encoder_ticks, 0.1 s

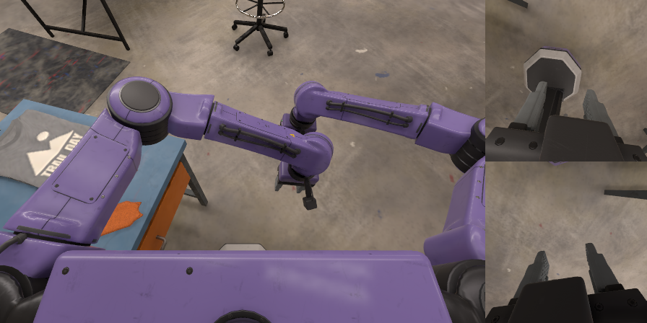R joints 84 45 79 102 -71 -85 -92, 490 -155 930, 1 7 -100, 9 99 7, 55. L joints 92 -10 71 89 -62 -87 119, 335 -137 934, 1 5 -100, -8 -100 -5, 55. Torso joints 840. Base. Head 0 63. Camera 113 -1 1536, 45 0 -89, 0 -100 0
3001,2557,2943,3207,1236,1076,1001,55,3089,1935,2852,3062,1337,1053,3407,55,840,0,0,2048,2048,2765

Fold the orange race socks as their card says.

3001,2555,2943,3206,1236,1076,1002,55,3089,1937,2851,3063,1336,1054,3407,55,840,10,1,2123,2048,2765
